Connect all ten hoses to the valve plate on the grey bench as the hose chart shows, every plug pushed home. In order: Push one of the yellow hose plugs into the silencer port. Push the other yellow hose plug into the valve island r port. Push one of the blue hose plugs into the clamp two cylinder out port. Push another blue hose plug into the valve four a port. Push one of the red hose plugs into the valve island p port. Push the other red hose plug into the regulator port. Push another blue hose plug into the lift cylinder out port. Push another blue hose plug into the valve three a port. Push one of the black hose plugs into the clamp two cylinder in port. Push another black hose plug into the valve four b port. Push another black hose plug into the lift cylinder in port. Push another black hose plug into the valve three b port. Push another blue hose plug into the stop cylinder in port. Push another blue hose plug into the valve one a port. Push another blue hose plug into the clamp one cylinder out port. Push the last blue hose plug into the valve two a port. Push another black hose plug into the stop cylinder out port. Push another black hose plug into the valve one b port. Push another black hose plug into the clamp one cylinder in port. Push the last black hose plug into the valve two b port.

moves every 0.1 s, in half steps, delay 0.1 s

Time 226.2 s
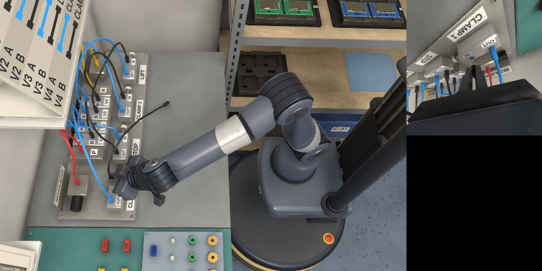C561 R445749349435573522467500405011e553673370

hold
hold
hold
R500502502500500502500
R500504502
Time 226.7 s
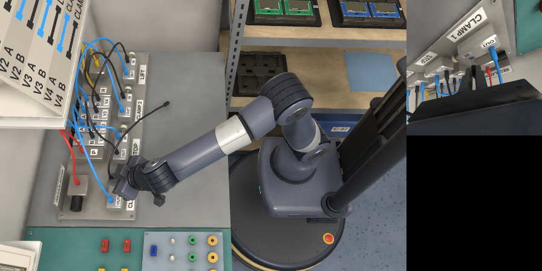C561 R445749349435573522467500406011e553673370

R500506502
R502510502
R502516502
R502516502
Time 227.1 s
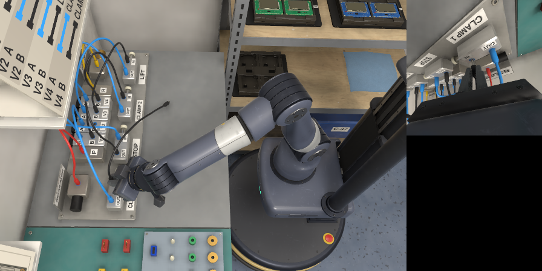C561 R445751349435572522467500406011e552673370

R502512500
hold
hold
R502504502
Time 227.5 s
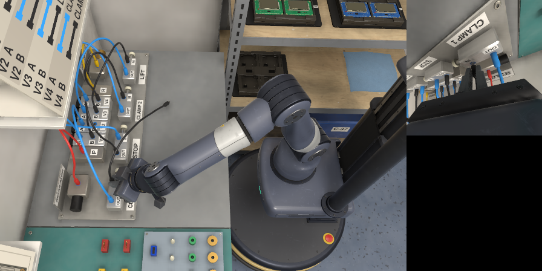C561 R445753349434572522467500406011e552673370

R502506502
R502514502
R502524502
R502532500
R500536502
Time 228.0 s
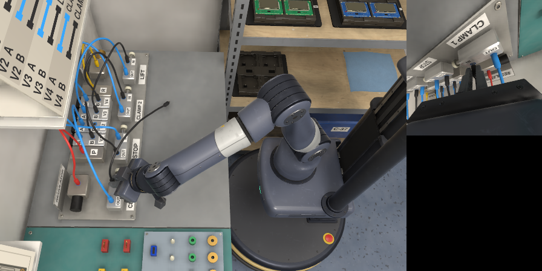C561 R445753349433571522467499405011e552674370

R502528502499500496500
R502526502
R502516502
R502506502
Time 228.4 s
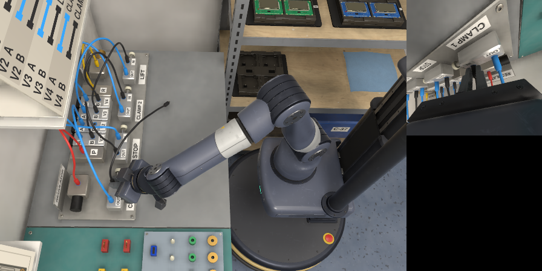C561 R445754349433570522467499405011e551674369

R502500502
R502494502
hold
hold
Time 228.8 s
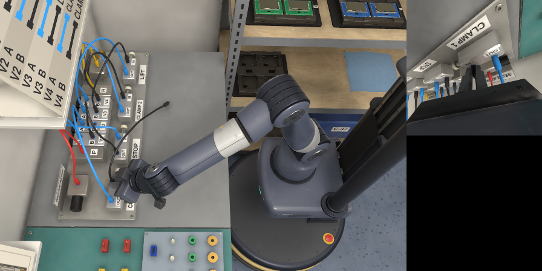C561 R445754349434572522467499405011e551674370

R502494500
R502494500500500500512
hold
R502496500
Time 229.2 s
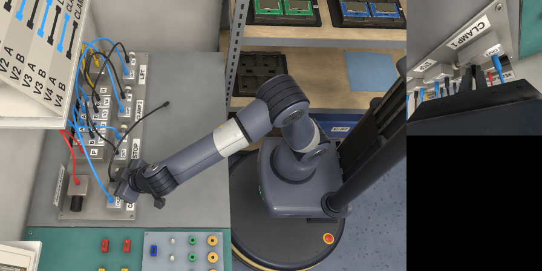C561 R445754349435573522467499405012e551674370

R502502502
hold
hold
hold
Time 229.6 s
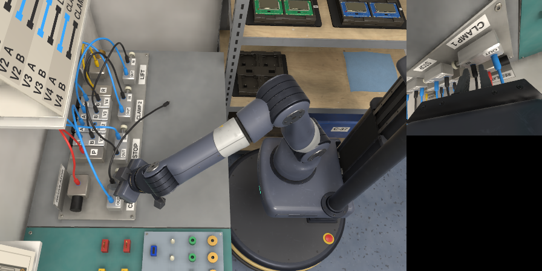C561 R445754349435573522467499405023e551674370

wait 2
R514488500497490494500
R530480504496480485500
R543476528495472475500
R552482553494466467500
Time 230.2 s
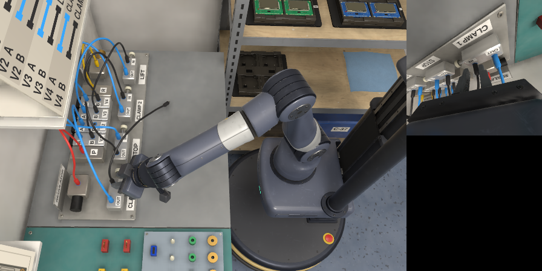C561 R449751349439578514477500403023e554672372

R555486574494462465500
R555492588499462464500
R556496594501462464500
R556496596503462464500
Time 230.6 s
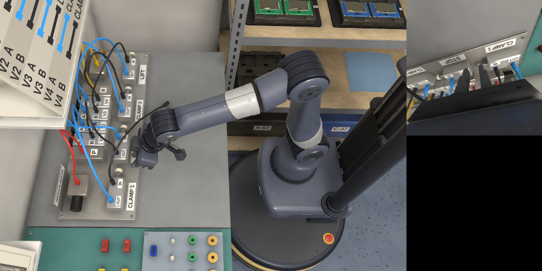C561 R461749366459591498505500400023e562667382

R554498596507462465500
R552500598511460465500
R548504597512460467500
R544506596514460468500
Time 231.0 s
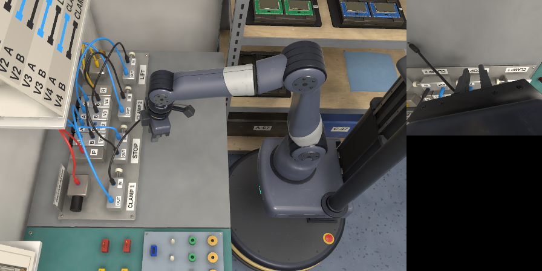C561 R472749387485599494535500406023e563667389

R538510596518458470500
R532514593520458472500
R525518588519456474500
R515520583521456477500
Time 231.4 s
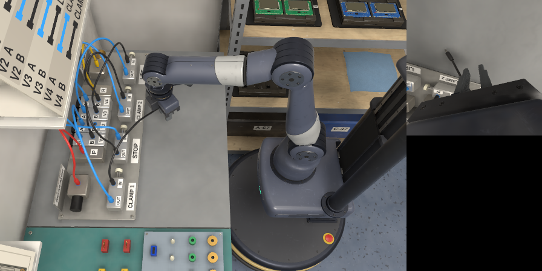C561 R480751407506600505563500422023e558669393

R506526579523456481500
R501528573522456485500
R496524558520462488500
R495518542515472492500
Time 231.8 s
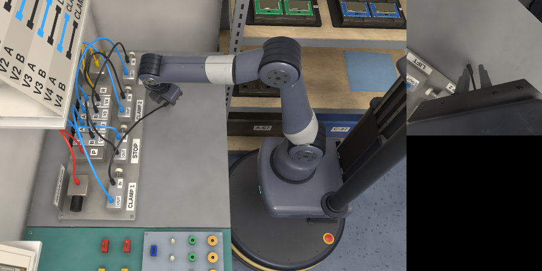C561 R481757423514596523585500447023e552672395

R495510522509486495500
R499502506504496499500
hold
hold
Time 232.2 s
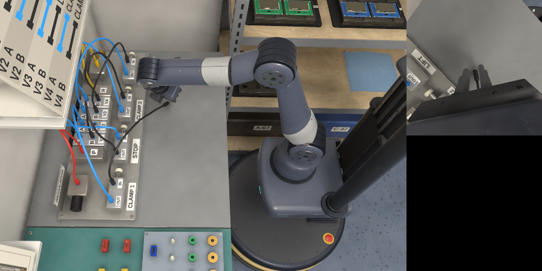C561 R480759427514594530590501456023e549673396

hold
R496508498500498500500
R491518493500496500500
R491522489
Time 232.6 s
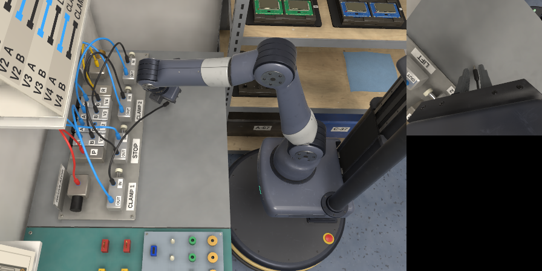C561 R479760426514594530590501457023e549673396

R496518487500498502500
R497514492
R499508496
R500504498
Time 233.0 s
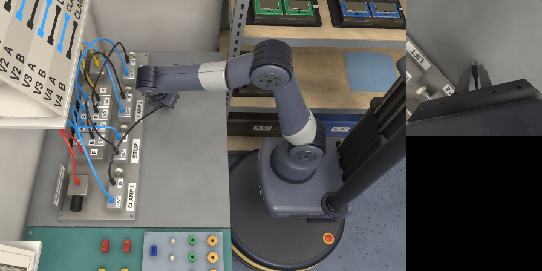C561 R478764424513594531591501458023e547674395

hold
R502498500500500500477
hold
hold
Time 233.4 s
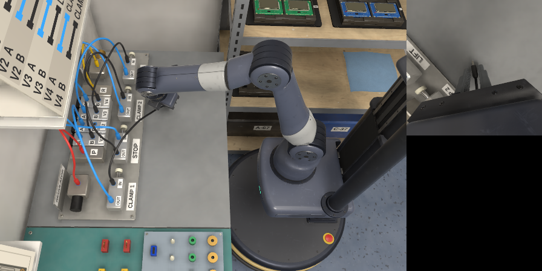C561 R478764424513594531591501458017e547674395

R500500500
hold
hold
R499486496496510503500
R493472493489520507500
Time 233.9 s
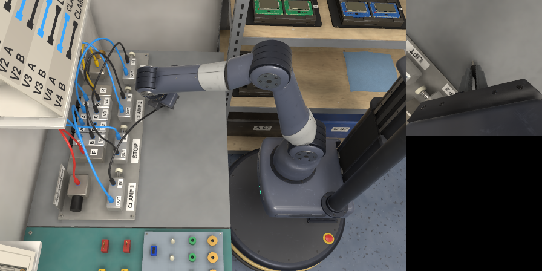C561 R478764424513594531591501458011e546674395

R485462488483528510500
R478460481478536513500
R469462474478538517500
R463466471480538518500
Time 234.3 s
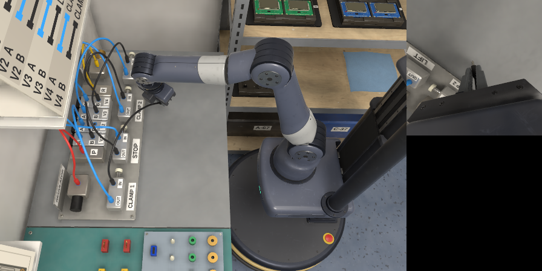C561 R474757421511598517580501440011e547674397

R460470469481538520500
R458472466481538522500
R454472464483538524500
R450474463485538524500
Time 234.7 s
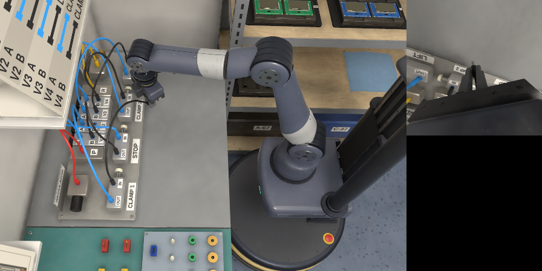C561 R465750414499600500559501419011e547674397

R446476465486538526500
R444478468488538529500
R439482472490536529500
R437486474492534531500
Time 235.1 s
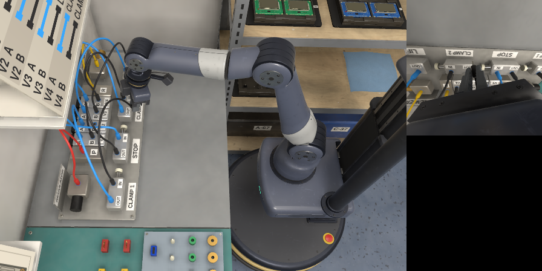C561 R453745406478597493532501405011e548673396

R432492479494534531500
R428496481496534534500
R423510484498536532500
R425522486500534530500
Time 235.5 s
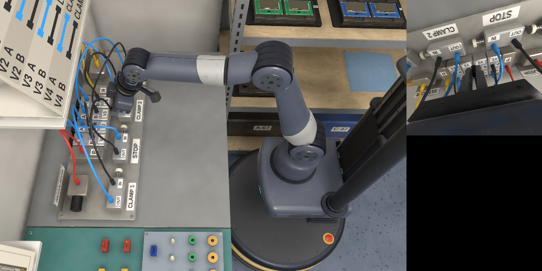C561 R438743401455589497506500400011e547674394

R437526488501526522500
R459522491502518514500
R480514495
R496504499502502502500
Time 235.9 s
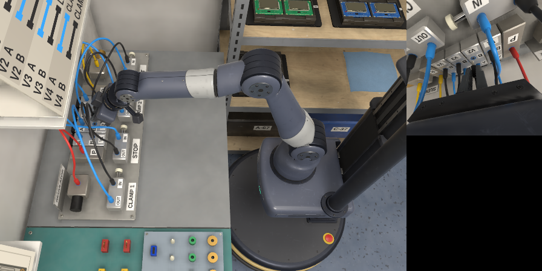C561 R424748399442581508485499401011e540678391

hold
hold
R502498500
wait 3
R502502500
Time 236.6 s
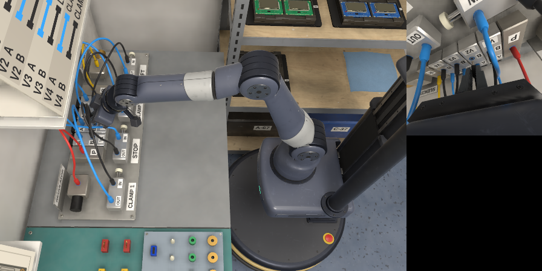C561 R424749398441580510484500401011e540678390

R502504502498502500500
R502508502
R502510500
R502516500
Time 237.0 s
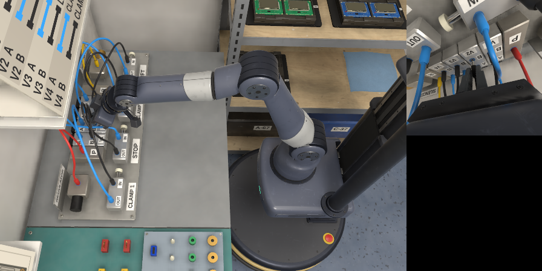C561 R424750398441580509483499401011e539678390

R502518500
R502516502
hold
hold
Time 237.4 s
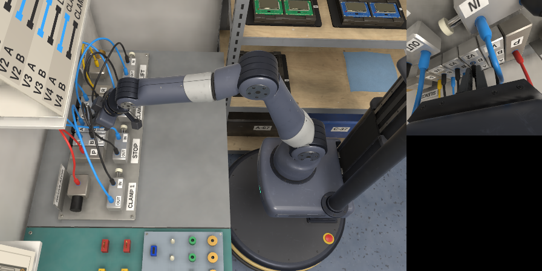C561 R424752398441580509483499401011e539678390

R502504500
hold
R502506500
R502516500
R502524500
R500532502
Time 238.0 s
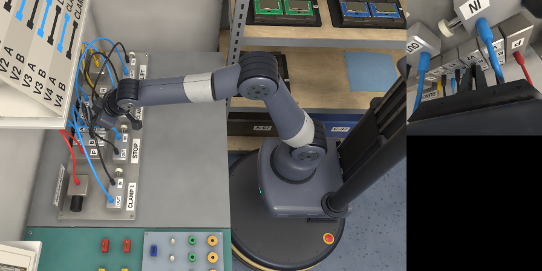C561 R424753398440579510483499401011e539679390

R500536502
R500532502
R502526500
R502516500
R502506500
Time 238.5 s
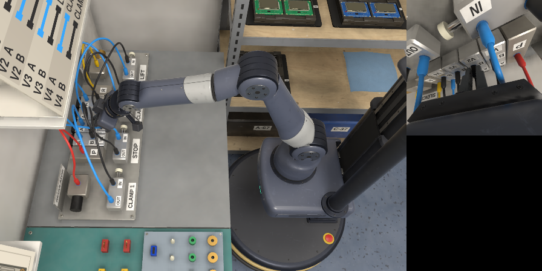C561 R424754398439579510483499401011e539679390

R502500500
R502496500
R502494500
hold
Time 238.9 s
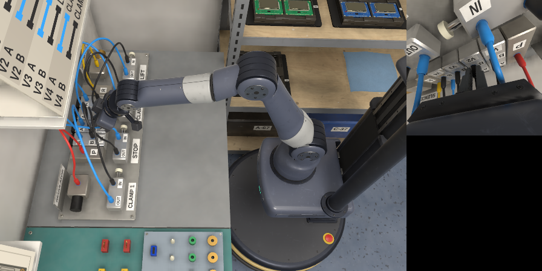C561 R424754398441580510483499401011e538679390

hold
R502496500500500500512
hold
hold
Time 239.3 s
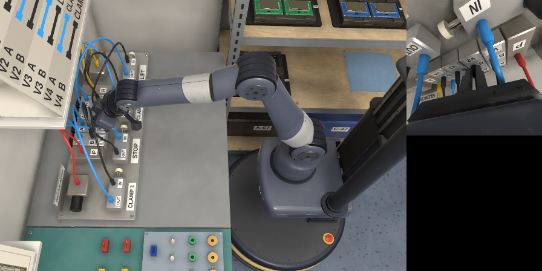C561 R424754398441580510483500401016e538679390

hold
R502500502
hold
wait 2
R516486500500496500500
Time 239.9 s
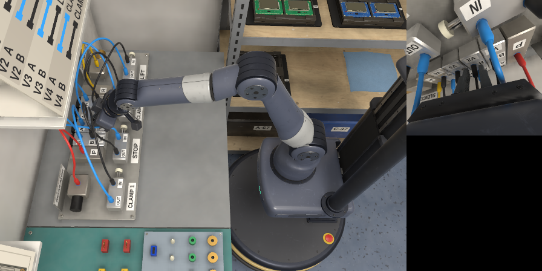C561 R424754398441580510483500401023e538679390

R534470498498494498500
R562458504499494496500
R584454507499494496500
R595452496500498498500
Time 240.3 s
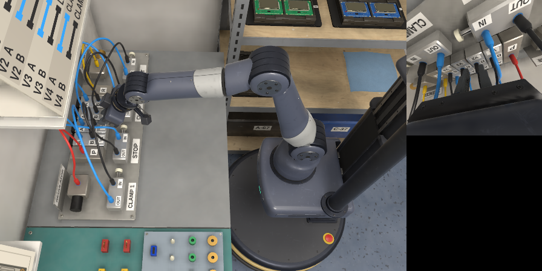C561 R433747399442582507487499401023e545675391

R595454482500506500500
R593454470502510502500
R588454461501514504500
R585456453501516508500
